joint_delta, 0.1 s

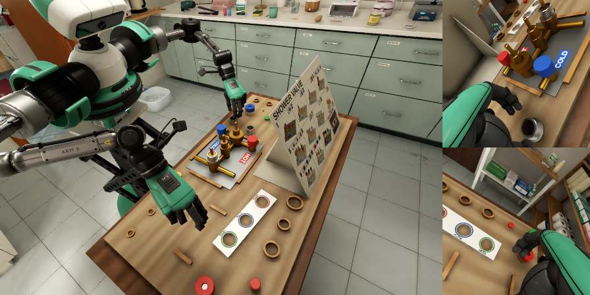R joints 127 73 -117 115 62 -71 71, 537 -335 141, 0 1 -100, 91 -42 0, 69, tips 15 4 124, 24 89 126, 7 88 125, -10 40 66, -21 39 60. L joints 93 72 -91 119 82 -47 4, 482 183 73, 0 0 -100, -71 71 0, 47, tips 15 -16 124, 24 -78 125, 6 -77 126, -10 -40 66, -21 -39 60. Torso joints 204. Base. Camera 738 -545 604, -30 66 -69, 94 34 -8

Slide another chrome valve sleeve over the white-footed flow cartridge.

Rt500500500i500500500l500500500 L495498498498493505501501t500500500i500500500m500500500r500499500l500500500 B500500500
